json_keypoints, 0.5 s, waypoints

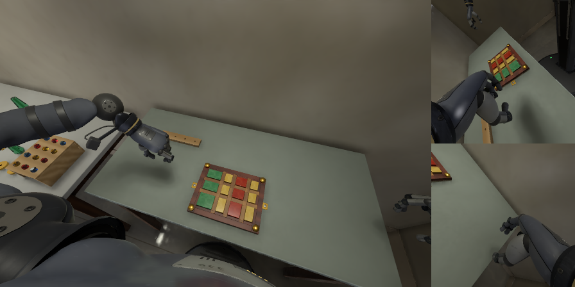R 358 -443 164, 0 0 -100, 94 35 0, 54, tips 15 12 124, 24 81 126, 6 81 126, -10 40 66, -21 39 59. L 356 287 144, 0 0 -100, 1 100 0, 18, tips 17 -24 106, 17 -70 108, 6 -44 74, -10 -40 66, -22 -39 59. Base. Camera 121 21 634, 58 17 -80, 28 -96 0
{"right": {"points": [358.3, -443.5, 284.3, 323.8, -456.1, 164.3, 393.1, -430.6, 164.4], "thumb": [14.8, 12.4, 124.4], "index": [23.8, 81.1, 125.5], "middle": [6.5, 81.4, 125.8], "ring": [-9.5, 40.4, 66.2], "little": [-20.9, 39.1, 59.2]}, "left": {"points": [356.2, 287.9, 264.5, 356.4, 306.5, 144.4, 356.2, 268.2, 144.6], "thumb": [17.0, -23.5, 106.1], "index": [16.9, -70.0, 107.5], "middle": [6.2, -43.8, 74.1], "ring": [-9.7, -40.4, 66.0], "little": [-21.7, -38.6, 59.2]}, "base": [0.0, 0.0, 0.000]}

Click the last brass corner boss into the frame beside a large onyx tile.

{"done": true}
